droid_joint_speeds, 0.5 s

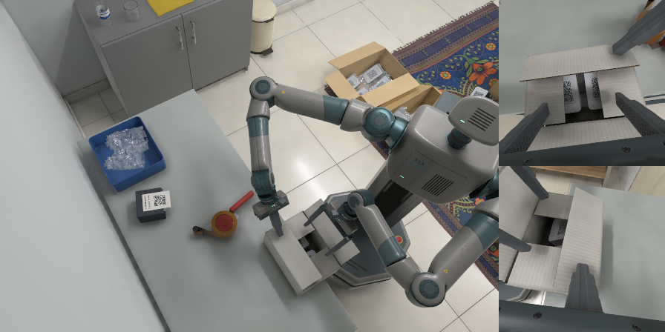R joints 68 81 -82 119 -80 49 -36, 509 -346 148, 25 52 -82, 91 -42 0, 0. L joints 79 -8 -95 115 -131 95 97, 446 -210 156, 46 -21 -86, -41 -91 0, 126. Torso joints 794. Base. Camera 982 -238 1624, -39 -22 -89, -55 83 4

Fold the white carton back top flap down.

[-0.02, 0.00, -0.01, 0.00, -0.02, -0.03, 0.00, 1.00, 0.19, -0.03, 0.11, 0.36, 0.55, -0.01, 0.09, 0.25, -0.001, 0.000, 0.000, 0.000]
